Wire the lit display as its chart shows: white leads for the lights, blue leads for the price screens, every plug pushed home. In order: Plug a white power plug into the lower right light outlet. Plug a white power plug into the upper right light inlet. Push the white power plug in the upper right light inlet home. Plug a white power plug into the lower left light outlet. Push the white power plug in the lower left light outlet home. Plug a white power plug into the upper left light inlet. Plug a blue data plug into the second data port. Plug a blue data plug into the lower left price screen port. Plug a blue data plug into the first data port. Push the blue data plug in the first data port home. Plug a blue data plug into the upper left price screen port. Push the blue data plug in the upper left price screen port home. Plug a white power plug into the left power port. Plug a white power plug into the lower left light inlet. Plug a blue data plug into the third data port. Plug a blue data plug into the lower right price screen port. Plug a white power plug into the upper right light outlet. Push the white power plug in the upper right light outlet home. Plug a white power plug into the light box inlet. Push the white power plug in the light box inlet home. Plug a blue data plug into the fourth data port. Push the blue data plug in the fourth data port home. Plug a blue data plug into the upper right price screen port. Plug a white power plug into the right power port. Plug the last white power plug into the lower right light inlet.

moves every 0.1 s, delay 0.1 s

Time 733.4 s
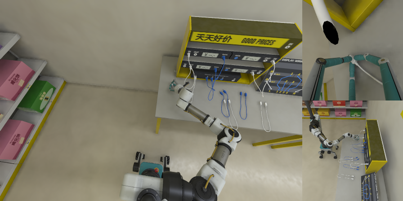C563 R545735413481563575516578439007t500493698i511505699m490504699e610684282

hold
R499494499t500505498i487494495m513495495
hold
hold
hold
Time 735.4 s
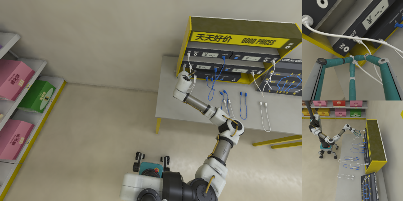C563 R564695418525554580514580442005t500495697i510505699m490505699e604669292

hold
R499499501t500510497i475491489m525491490
hold
hold
hold
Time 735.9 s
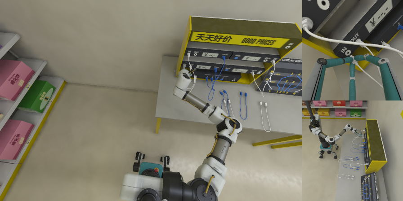C563 R565695421525554580514580442005t500496698i510506699m490505699e604669293

R500499502502500499500
R500500506504500498500t500509497m526491489
R501500508
R500500508
R501498507
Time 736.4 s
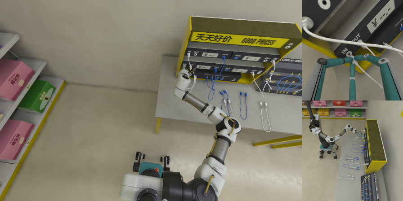C563 R565695424526551582516582445005t500496698i510506699m490505699e603670293

R500498505
R499498504
R500499503i475492489m525492489
R500499503
hold
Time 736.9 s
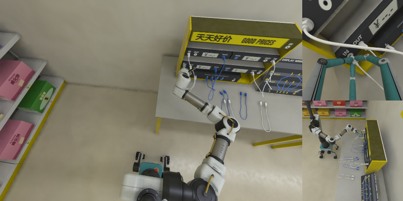C563 R566695425526551582516582445005t500497698i510507699m490506699e602670295

Rt500507497m525492489
hold
hold
R498499503500500494500t500513495i465484482m535485482
R498499505499500488500t500514494i463483480m537484481
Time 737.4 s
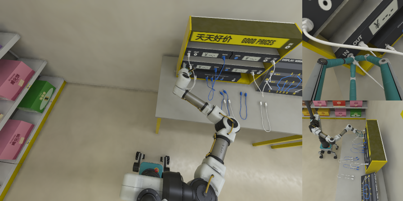C563 R566695426527550582517582445005t500497697i510507699m491507699e602670295

R497499507498500484500t500514494i462483479m538484480
R498500508498500482500i463484480
R498500508498500482500i464485482m536485482
R498501507498500482500t500512495i464484481
R498500507498500482500
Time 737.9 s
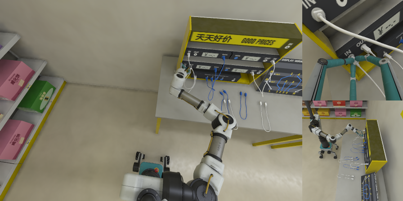C563 R565695428538545581536573442004t500499696i510508698m491507698e596668300

R498501506499500482500
R499500505499500486500t500510496m537485481e490495507
R499500504499500490500
R500499502
R500499502500500497500
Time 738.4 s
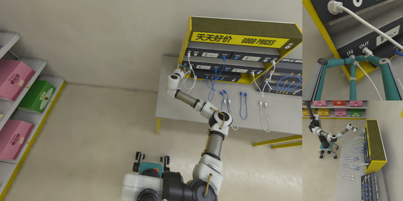C563 R565695428546539579548564440004t500499696i510507698m491507698e592667302

hold
Rt500510497i463485481
hold
hold
R500499501t500505498i480492492m520493492
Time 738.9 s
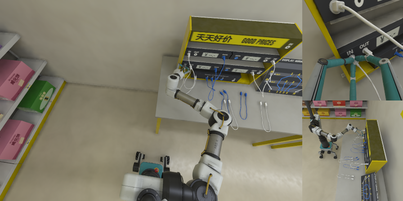C563 R565695428547539579549563440004t500498697i510508698m491507699e592666302

R500499499t500500499i500500501m500500501
R500499498t500499500i501500500m499500500
R500499496t500499500i501500500m499500500
R499498490t500498500i501501499m499501499
R497497481t500498500i501502500
R492494467500500501500t500486501i507504500m493505500
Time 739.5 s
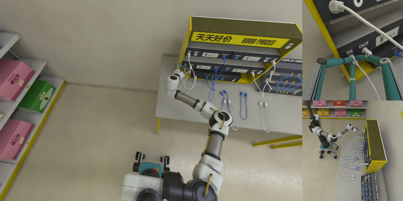C563 R565695425547539580549563440011t500495697i513509698m487508699e594667300

R488492454500499503500t500480502i513506501m488507501
R485491445499499507500t500484502i510505501m490505501
R486491441498498512500t500492501i504502500m496502500
R489492445498498517500
R493492452497497520500i500499500
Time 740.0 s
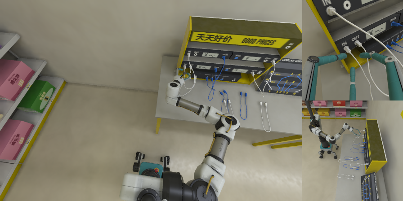C563 R560693406541544580544567441041t500474699i524514699m477514699e605668293

R495493458497497522500
R496494461497496522500
R496494463497496523500
R497494463497496523500
R497495463496496523500
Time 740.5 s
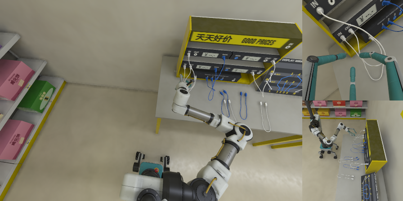C563 R557692389520557580524576440042t500473699i524514699m477514699e617669280

R497496464497497522500
R497496468497497519500
R497497474498497516500
R498498483498498510500
R498498491
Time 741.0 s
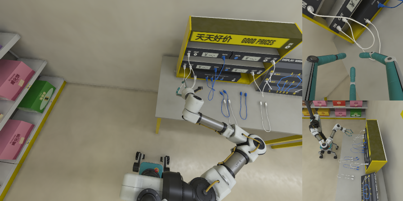C563 R554691375499562578504578438042t500473699i524514699m477514699e626669266

hold
hold
hold
B500499500
B500495500
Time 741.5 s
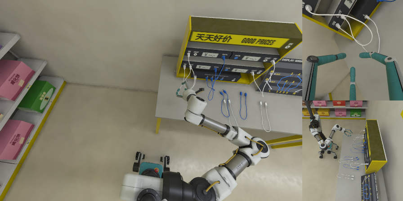C563 R554691374497563578503578437042t500473699i524514699m477514699e627669266

B499488500
B498479500
B497470500
B496462501
B495455501
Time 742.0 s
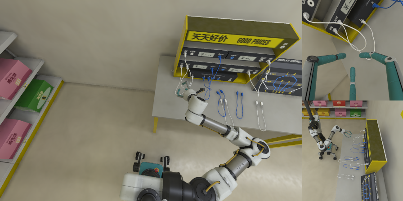C563 R556691374498563578503578437042t500473699i524514699m477514699e630669264

B494449500
B494444500
B493439500
B493435500
B493433500
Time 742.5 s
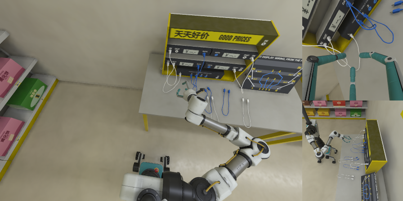C563 R556691374497563578503578437042t500473699i524514699m477514699e629669264

B493432500
B492431500
B492432501
B493434501
B493438500
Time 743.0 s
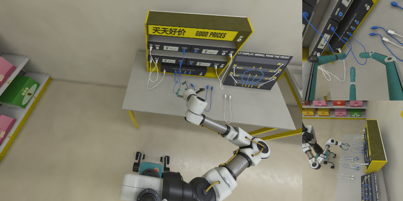C563 R554691374497563578502578437042t500473699i524514699m477514699e627669265

R497499500500500500500 B493442500
B494447500
B495452500
B496459500
B497467500
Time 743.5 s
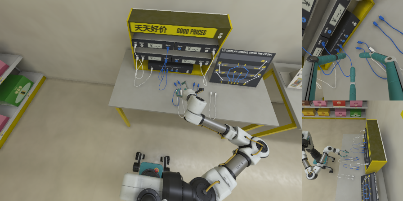C563 R553691374497563578502578437042t500473699i524514699m477514699e625669266

B497476500
B498484500
hold
hold
hold
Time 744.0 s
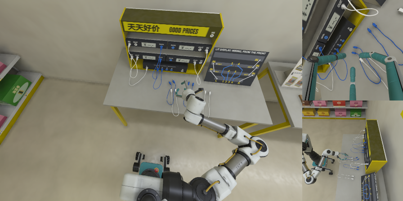C563 R552691374497563578502578437042t500473699i524514699m477514699e623669267

hold
hold
hold
R499505508500498500500
R495512519500495500500
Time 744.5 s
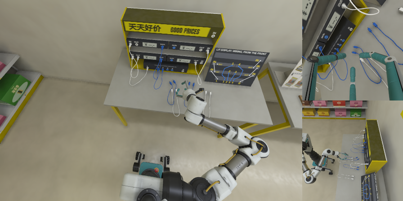C563 R554691375497563578503578437042t500473699i524514699m477514699e626669266

R491522534500492500500
R489529544500489500500
R487533549500488500500
R487534551501487500500
R487535551501487500500
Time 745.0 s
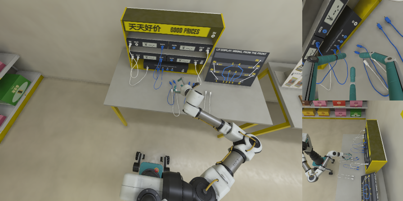C563 R549704393485564576512577438042t500473699i524514699m477514699e621674272

R488535551501487500500
R488537550501488500500
R489539546501488501500
R491540533501490501500
R495538519501493500500
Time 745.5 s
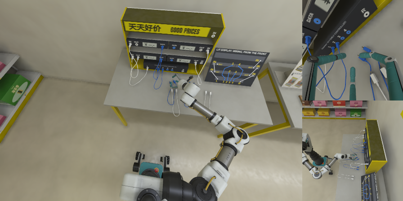C563 R544720412472563572523577441042t500473699i524514699m477514699e612678282

R497531508501496500500
R499523502501497500500
R499513500
R499505499
hold
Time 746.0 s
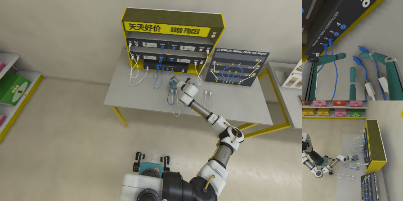C563 R543730415468563571525578443042t500473699i524514699m477514699e610682282

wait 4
R498499499
hold
hold
R498498499
hold
hold
R498504500500498499500t500505500i496498500m504497500
R498509500500497499500
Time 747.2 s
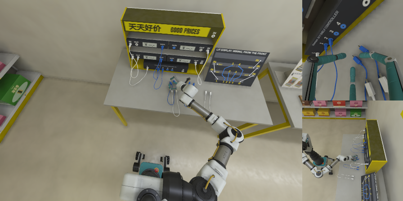C563 R543730415468563571525578443039t500474699i523513699m478513699e610682282

R498512500499497499500t500505500i496498500m504497500
R498511500t500505500i496498500m504498500
R498508499500499500500t500505500i496498500m504498500
R499505499t500505500i496498500m504498500
R499503499t500505500i496498500m504498500
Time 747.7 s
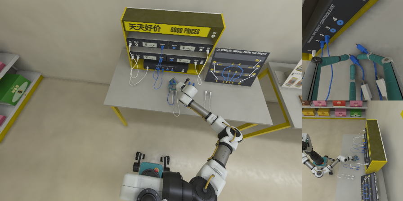C563 R542735415466563570528578443022t500484699i516509699m485509699e609683283

R499501499t500505500i496498500m504498500
R498502499t500505500i496498500m504498500
R499502499t500505500i496498500m503498500
R499502499t500505500i500501500m500501500
Rt500501500i499501500m500501500
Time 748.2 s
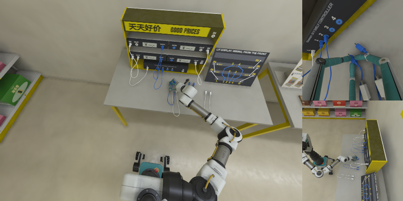C563 R542736415466563570528578444011t500491700i512506699m488506699e609684283

Rt500504498i494498498m506498498
Rt500508496i489495496m511495496
Rt500509497i487495496m513494496
Rt500509497m512495496
Rt500508497
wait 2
R499491499
R499483499
R499482499
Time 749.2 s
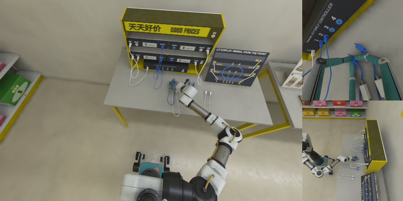C563 R542734415466563570527578443006t500494698i511505699m490505699e610683283

Rt500505499i487495495m513495495
hold
hold
hold
R498488499500501501500t500506498i484494494m516494494
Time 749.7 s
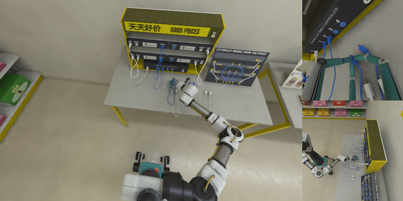C563 R542732415466563570528578443006t500494698i511505699m490505699e610681283

R498479499500504502500t500512495i477490490m522490490
R496473501501509504500i476489489m523490490
R493477502501515506500
R488486507501519508500m524490489
R484494512502521509500i476490489
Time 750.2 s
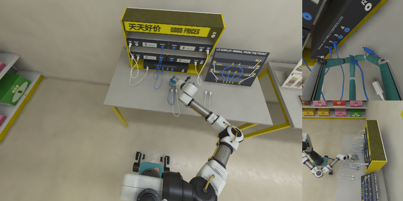C563 R541723416473561575514579441005t500496697i511505699m490505699e608683284

R481500517502521510500
R479502519502521510500
R480503522502521510500
R481504525502521509500
R487504530502518507500t500510496i475491489
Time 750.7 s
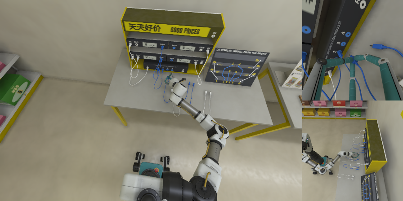C563 R535724425488556582484580443005t500496697i511505699m490505698e594694291

R492505532502514505500
R498504529502509504500
R500503522501506502500
R500501513501503501500t500509497m525491489
hold
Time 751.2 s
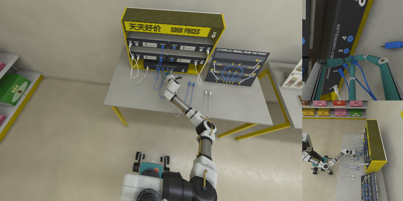C563 R534726437497555584472580447005t500496697i510505699m490505699e582696297

hold
Ri474492489
hold
hold
R500499503502501501500
